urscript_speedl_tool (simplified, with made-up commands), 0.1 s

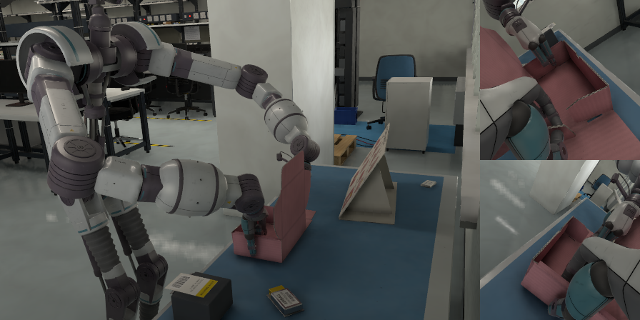R 8 675 1235, 0 100 -1, 31 1 95, 5, tips 22 34 154, 26 60 150, 8 60 81. L 141 679 1430, 0 100 1, 39 -1 92, 0, tips 23 -46 132, 28 -65 135, 9 -56 78. Base. Camera 714, -2 30 95, 100 6 0

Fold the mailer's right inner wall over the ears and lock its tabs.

right: speedl(in_tool([-0.002, -0.001, 0.034, 0.00, 0.00, 0.00]), a=5)
right: rq_move(255)
right: set_thumb([-0.004, -0.020, 0.010])
right: set_index([-0.002, 0.019, 0.010])
right: set_middle([0.000, 0.000, 0.000])
left: speedl(in_tool([0.000, 0.000, 0.000, 0.00, 0.00, 0.00]), a=5)
left: rq_move(255)
left: set_thumb([0.000, 0.000, 0.000])
left: set_index([0.000, 0.000, 0.000])
left: set_middle([0.000, 0.000, 0.000])
set_base([0.000, 0.000, 0.00])
